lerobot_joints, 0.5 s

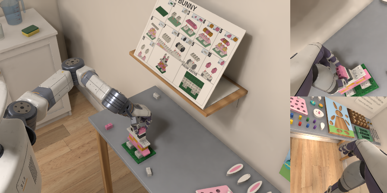R joints 68 62 -42 135 -112 102 -120, 444 -238 1026, 0 0 -100, 100 0 0, 96, tips 15 -12 123, 21 106 124, 4 106 125, -13 107 122, -28 104 102. L joints 74 66 -66 128 53 -99 84, 489 306 953, 0 0 -100, -86 -51 0, 17, tips 15 -23 125, 15 -66 126, 7 -45 63, -10 -43 56, -22 -42 51. Torso joints 622. Base. Camera 449 -612 1944, 4 75 -66, 100 -6 0
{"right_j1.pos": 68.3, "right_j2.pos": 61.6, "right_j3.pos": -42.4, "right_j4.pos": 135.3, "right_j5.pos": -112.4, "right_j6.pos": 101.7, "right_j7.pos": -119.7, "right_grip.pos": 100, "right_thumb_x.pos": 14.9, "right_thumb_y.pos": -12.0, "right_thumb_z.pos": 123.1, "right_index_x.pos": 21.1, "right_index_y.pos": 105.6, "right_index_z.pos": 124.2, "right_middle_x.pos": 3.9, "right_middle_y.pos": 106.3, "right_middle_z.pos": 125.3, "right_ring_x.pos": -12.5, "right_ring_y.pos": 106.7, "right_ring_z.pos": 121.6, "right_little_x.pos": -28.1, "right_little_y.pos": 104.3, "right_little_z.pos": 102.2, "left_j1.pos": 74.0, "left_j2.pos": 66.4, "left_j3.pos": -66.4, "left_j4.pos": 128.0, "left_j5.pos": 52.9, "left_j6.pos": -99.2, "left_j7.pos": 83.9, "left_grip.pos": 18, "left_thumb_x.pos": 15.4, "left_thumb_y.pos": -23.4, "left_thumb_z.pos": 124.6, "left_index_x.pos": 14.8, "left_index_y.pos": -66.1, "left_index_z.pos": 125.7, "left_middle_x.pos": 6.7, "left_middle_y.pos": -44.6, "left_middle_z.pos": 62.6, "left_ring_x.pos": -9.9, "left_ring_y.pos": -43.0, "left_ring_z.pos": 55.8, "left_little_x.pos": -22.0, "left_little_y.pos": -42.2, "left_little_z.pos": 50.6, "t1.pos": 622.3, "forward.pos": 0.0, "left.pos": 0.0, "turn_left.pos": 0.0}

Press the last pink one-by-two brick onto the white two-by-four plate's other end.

{"right_j1.pos": 68.5, "right_j2.pos": 61.5, "right_j3.pos": -42.4, "right_j4.pos": 135.4, "right_j5.pos": -112.4, "right_j6.pos": 101.9, "right_j7.pos": -119.5, "right_grip.pos": 100, "right_thumb_x.pos": 14.9, "right_thumb_y.pos": -12.0, "right_thumb_z.pos": 123.1, "right_index_x.pos": 21.1, "right_index_y.pos": 105.6, "right_index_z.pos": 124.3, "right_middle_x.pos": 3.9, "right_middle_y.pos": 106.3, "right_middle_z.pos": 125.3, "right_ring_x.pos": -12.6, "right_ring_y.pos": 106.7, "right_ring_z.pos": 121.6, "right_little_x.pos": -28.2, "right_little_y.pos": 104.3, "right_little_z.pos": 102.2, "left_j1.pos": 72.0, "left_j2.pos": 73.5, "left_j3.pos": -65.2, "left_j4.pos": 131.1, "left_j5.pos": 54.0, "left_j6.pos": -95.8, "left_j7.pos": 82.5, "left_grip.pos": 42, "left_thumb_x.pos": 15.3, "left_thumb_y.pos": -8.3, "left_thumb_z.pos": 124.6, "left_index_x.pos": 14.7, "left_index_y.pos": -84.2, "left_index_z.pos": 125.7, "left_middle_x.pos": 6.7, "left_middle_y.pos": -43.3, "left_middle_z.pos": 72.5, "left_ring_x.pos": -9.8, "left_ring_y.pos": -40.5, "left_ring_z.pos": 63.6, "left_little_x.pos": -21.0, "left_little_y.pos": -39.7, "left_little_z.pos": 57.1, "t1.pos": 622.4, "forward.pos": -0.1, "left.pos": -0.1, "turn_left.pos": 0.0}
